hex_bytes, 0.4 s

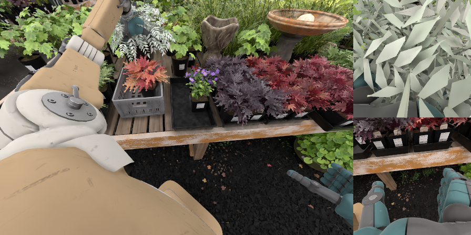R 587 547 124, -7 48 87, 99 11 2, 156, tips 0 -96 181, 43 93 184, 14 93 184, -14 93 184, -43 93 184. L -225 285 841, 8 86 51, 99 0 -17, 113, tips 0 71 180, 43 -68 184, 14 -68 184, -14 -68 184, -43 -68 184. Camera 1231, 0 78 63, 100 0 0

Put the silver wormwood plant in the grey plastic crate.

8017FE7FB8008008000008008008008008008008008008008008008008008008005E956B8259A98075215F6800800800800800800800800800800800800800800800
